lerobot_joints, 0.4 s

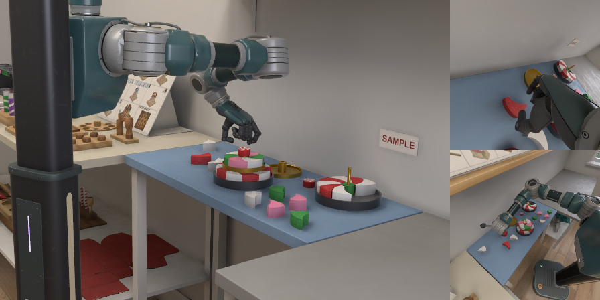R joints 86 32 -105 96 62 -103 147, 551 -156 859, 5 1 -100, 18 -98 0, 25, tips 16 19 107, 17 74 108, 7 44 74, -10 40 66, -21 39 59. Torso joints 672. Base. Camera -1097 -1002 1307, 85 46 -24, 48 -87 3
{"j1.pos": 85.9, "j2.pos": 31.6, "j3.pos": -104.7, "j4.pos": 95.9, "j5.pos": 61.5, "j6.pos": -103.4, "j7.pos": 147.0, "grip.pos": 26, "thumb_x.pos": 16.4, "thumb_y.pos": 19.5, "thumb_z.pos": 106.6, "index_x.pos": 16.5, "index_y.pos": 74.4, "index_z.pos": 107.5, "middle_x.pos": 6.6, "middle_y.pos": 43.9, "middle_z.pos": 73.6, "ring_x.pos": -9.6, "ring_y.pos": 40.3, "ring_z.pos": 65.8, "little_x.pos": -21.2, "little_y.pos": 38.8, "little_z.pos": 59.5, "t1.pos": 671.6, "forward.pos": 0.0, "left.pos": 0.0, "turn_left.pos": 0.0}

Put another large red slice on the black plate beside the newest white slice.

{"j1.pos": 84.3, "j2.pos": 29.7, "j3.pos": -106.0, "j4.pos": 93.2, "j5.pos": 60.8, "j6.pos": -101.0, "j7.pos": 147.8, "grip.pos": 26, "thumb_x.pos": 16.3, "thumb_y.pos": 19.0, "thumb_z.pos": 106.8, "index_x.pos": 16.5, "index_y.pos": 74.5, "index_z.pos": 107.5, "middle_x.pos": 6.6, "middle_y.pos": 43.8, "middle_z.pos": 73.4, "ring_x.pos": -9.7, "ring_y.pos": 40.4, "ring_z.pos": 65.6, "little_x.pos": -21.0, "little_y.pos": 38.9, "little_z.pos": 59.0, "t1.pos": 669.6, "forward.pos": 0.0, "left.pos": 0.0, "turn_left.pos": 0.0}
